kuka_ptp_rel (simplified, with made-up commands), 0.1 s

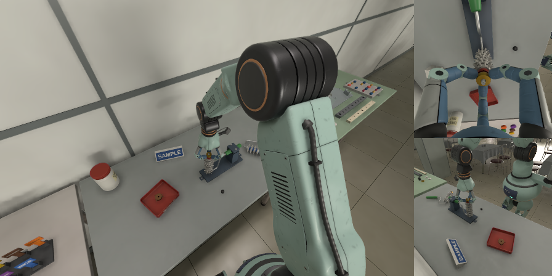R joints -2 27 104 0 42 -156, 476 15 151, -1 0 -100, -93 37 1, 23, tips 0 -19 133, 17 10 133, -17 10 133. Torso joints 291. Base. Camera 47 182 754, 65 -24 -73, -35 -94 0

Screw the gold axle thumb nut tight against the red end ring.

PTP_REL {A1 -0.11, A2 -0.03, A3 0.03, A4 -0.27, A5 -0.01, A6 -0.10}
GRIP(18.5)
SET_thumb({thumb_x 0.0, thumb_y -3.1, thumb_z -0.9})
SET_index({index_x -2.5, index_y -1.8, index_z -2.7})
SET_middle({middle_x -1.4, middle_y 1.6, middle_z -1.8})
